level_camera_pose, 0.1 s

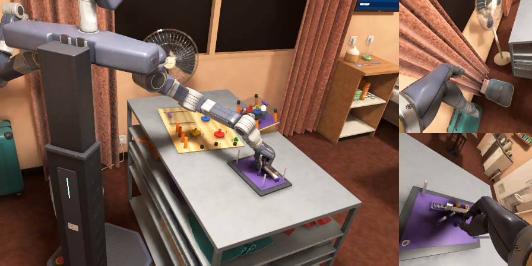R 357 855 1186, 0 100 0, 99 0 11, 0, tips 15 37 124, 16 54 126, 7 44 67, -10 41 59, -22 41 54. L -733 599 1650, 0 100 0, -28 0 -96, 96, tips 15 12 123, 21 -106 124, 4 -106 125, -13 -107 122, -28 -104 102. Base. Camera 924, 5 52 86, 99 -10 0
R589714546500600500599500511000t500500500i500500500m500500500r500500500l500500500 L317650663500600500472500404096t500500500i500500500m500500500r500500500l500500500 B500500500

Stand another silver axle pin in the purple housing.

R589714546500600500599500511001t501498500i500502500l500499501
